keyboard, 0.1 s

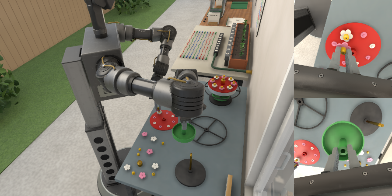R 111 770 723, 0 100 1, 0 1 -100, 22. L -15 927 1052, -3 99 -17, 98 0 -19, 14. Base. Camera 1805, -6 62 78, 100 10 0

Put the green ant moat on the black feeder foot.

R> r3 s9 x22 L> a6 f6 s4 e1 x14
